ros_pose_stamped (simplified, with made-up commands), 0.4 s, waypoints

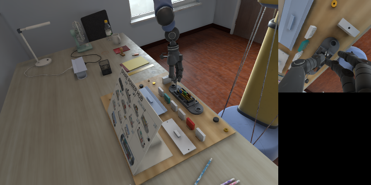R 587 -338 105, 8 20 -98, -95 -29 -14, 18, tips 0 -10 176, 15 50 178, -15 10 178. Camera 1191 188 707, -41 -64 -65, -77 62 -13
pose: {position: {x: 0.5872, y: -0.3376, z: 0.1053}, orientation: {x: -0.804, y: 0.585, z: 0.023, w: 0.104}}
gripper: {position: 0.0178}
thumb: {thumb_x: 0.0000, thumb_y: -0.0101, thumb_z: 0.1757}
index: {index_x: 0.0152, index_y: 0.0500, index_z: 0.1780}
middle: {middle_x: -0.0152, middle_y: 0.0105, middle_z: 0.1783}

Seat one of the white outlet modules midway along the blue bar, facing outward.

pose: {position: {x: 0.6123, y: -0.3497, z: 0.1194}, orientation: {x: -0.760, y: 0.647, z: 0.019, w: 0.067}}
gripper: {position: 0.0215}
thumb: {thumb_x: 0.0000, thumb_y: -0.0231, thumb_z: 0.1767}
index: {index_x: 0.0152, index_y: 0.0211, index_z: 0.1780}
middle: {middle_x: -0.0152, middle_y: 0.0214, middle_z: 0.1783}
